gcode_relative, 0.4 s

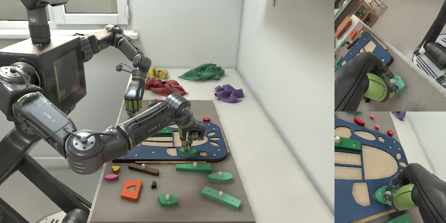R 531 -18 858, -3 2 -100, 39 92 0, 0, tips 15 36 124, 16 58 126, 7 44 66, -10 42 59, -21 41 53. L 251 231 841, 0 0 -100, 7 100 0, 8, tips 15 -30 125, 16 -63 126, 6 -43 74, -10 -40 66, -22 -39 60. Base. Camera 646 -957 1433, -18 89 -43, 98 20 1

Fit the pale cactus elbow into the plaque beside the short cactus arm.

T1 G91 G1 X0.2 Y-0.3 Z-4.5
T1 M100 (thumb) 0.5 -0.8 0.9
T2 G91 G1 X0.0 Y0.0 Z0.0 A0.0 B0.0 C0.0 S8.2
T2 M100 (index) -0.2 -1.1 0.6
